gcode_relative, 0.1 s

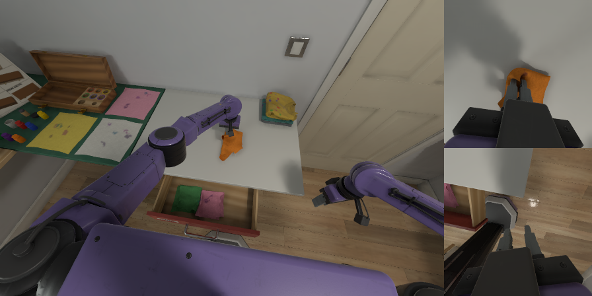R 332 -323 907, -4 13 -99, 33 -93 -14, 28. L 659 53 838, 14 0 -99, -1 -100 0, 9. Base. Head 9 57. Camera 119 10 1520, 53 8 -84, 15 -99 0

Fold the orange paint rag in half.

T2 G91 G1 X0.0 Y0.1 Z0.3 A0.0 B0.0 C0.0 S18.8
